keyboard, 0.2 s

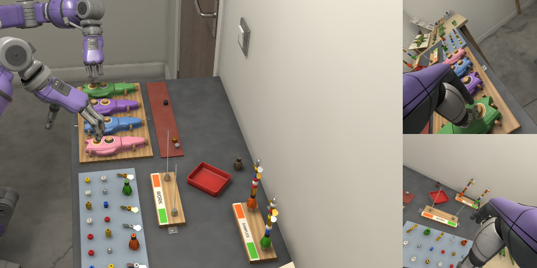R -245 786 929, 0 100 0, 100 0 -7, 96, tips 15 -12 123, 21 106 124, 4 106 125, -13 107 122. L -305 1011 1452, 0 100 0, -19 0 98, 2, tips 15 -34 124, 16 -59 125, 6 -44 72, -10 -40 64. Base. Camera 1088, 4 65 76, 100 -6 0

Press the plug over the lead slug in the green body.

L> d7 f2 s32 q5 z12 thumb 0 8 1 index 0 -10 1
